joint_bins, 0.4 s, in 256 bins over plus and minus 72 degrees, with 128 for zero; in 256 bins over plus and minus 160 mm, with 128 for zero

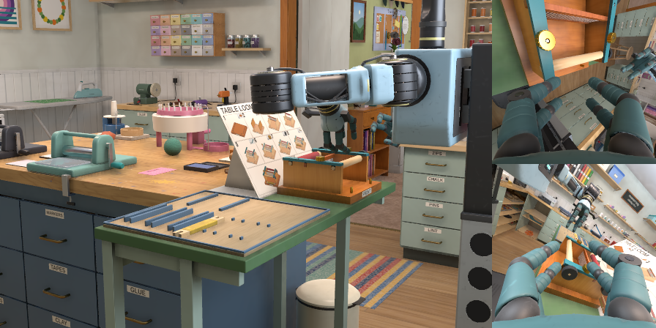R joints 49 107 -94 108 4 85 100, 277 -309 176, 11 99 0, 82 -9 56, 40, tips 18 -28 131, 19 29 131, -19 28 131, -19 -28 131. L joints 86 43 -90 134 -90 50 -6, 305 -44 173, -7 -64 -76, -7 -76 65, 38, tips 19 28 131, 19 -27 131, -19 -26 131, -19 27 131. Torso joints 733. Base. Camera -330 1587 435, 50 -85 -18, -86 -51 0

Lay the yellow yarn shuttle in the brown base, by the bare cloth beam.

128 126 129 127 128 126 131 92 128 128 128 128 128 128 128 128 128 128 128 128 127 129 128 125 131 128 123 87 128 128 128 128 128 128 128 128 128 128 128 128 128 58 117 115
